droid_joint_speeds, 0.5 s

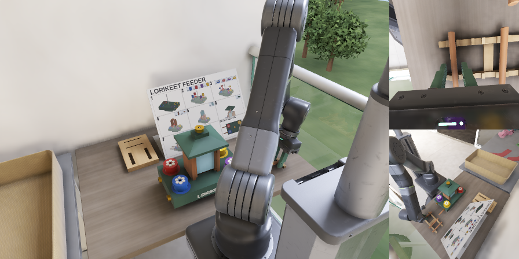R joints 49 49 97 13 46 -148, 307 -320 23, 1 24 -97, 100 -2 0, 30. Torso joints 470. Base. Camera -294 258 738, 76 -31 -57, -41 -91 -6

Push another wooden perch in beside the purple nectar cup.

[0.00, -0.06, 0.01, -0.01, 0.05, 0.02, 1.00, 0.000, 0.000, 0.000, 0.000]
